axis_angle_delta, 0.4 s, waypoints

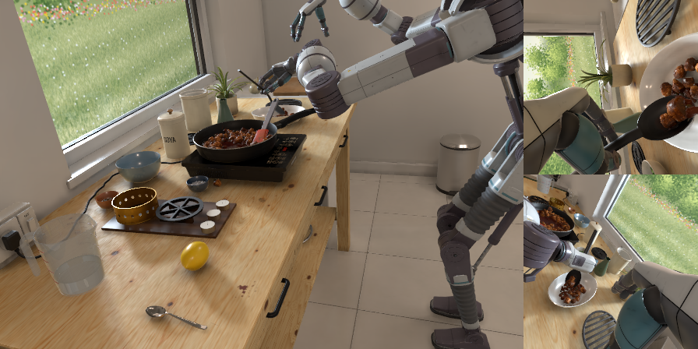R 681 -366 1214, 0 -1 -100, 82 58 -1, 119, tips 21 -14 152, 30 130 154, 6 130 155. L 827 -92 1044, 58 61 -54, -74 67 -4, 13, tips 21 -38 153, 29 -71 154, 6 -73 154. Base. Camera 260 1503 1461, 33 -84 -43, -94 -32 -10

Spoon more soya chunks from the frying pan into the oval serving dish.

right position: 0.0 0.0 0.0; rotation: 0.61 -0.79 0.00 0.1; thumb: 0.0 0.0 0.0; index: 0.0 0.0 0.0; middle: 0.0 0.0 0.0
left position: -4.4 -4.4 1.3; rotation: 0.71 -0.70 -0.01 27.3; gripper: 0.0; thumb: 0.3 -1.6 -0.5; index: 0.0 1.4 -0.5; middle: 0.1 0.4 -0.1
base: 0.0 0.0 0.0
